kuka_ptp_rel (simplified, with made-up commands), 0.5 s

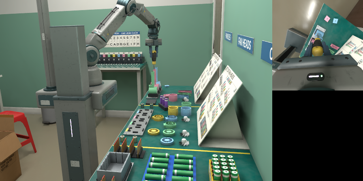R joints 43 42 24 74 -17 67 -51, 594 -293 1063, 1 1 -100, 54 -84 0, 31. Torso joints 584. Base. Camera -1285 -548 1285, 95 20 -24, 20 -98 -4

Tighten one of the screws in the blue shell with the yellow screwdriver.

PTP_REL {A1 3.64, A2 1.76, A3 6.74, A4 0.51, A5 -5.53, A6 0.73, A7 -32.27}
GRIP(0.2)
